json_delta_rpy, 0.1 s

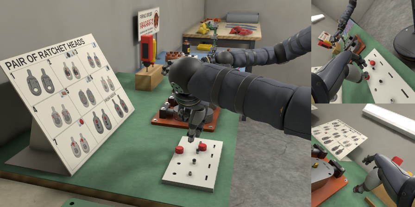R 625 -138 73, 61 35 -71, 62 35 71, 87, tips 15 -4 124, 23 97 125, 6 97 125, -10 40 66, -21 39 60. L 474 280 67, 14 -8 -99, 11 99 -6, 14, tips 15 -32 124, 24 -61 125, 6 -61 125, -10 -40 66, -21 -39 59. Base. Camera 366 967 422, 27 -89 -37, -96 -29 0

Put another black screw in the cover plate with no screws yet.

{"right": {"grip": 0.91}, "left": {"position": {"x": -4.4, "y": 13.4, "z": -5.4}, "rotation": {"roll": 1.0, "pitch": 2.2, "yaw": 1.8}}}
